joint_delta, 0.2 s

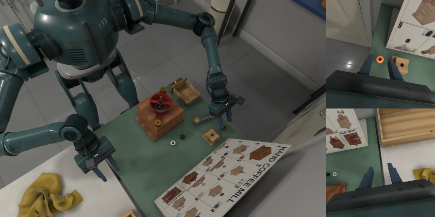R joints 68 45 -61 113 -128 87 53, 533 -177 143, 56 6 -83, 10 -99 0, 40. L joints 70 56 -77 90 -123 60 43, 607 331 57, 56 3 -83, 5 -100 0, 42. Torso joints 334. Base. Camera 731 -138 849, -37 31 -87, 58 81 4

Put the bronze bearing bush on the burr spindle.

L501499499502497501502500 B500500500
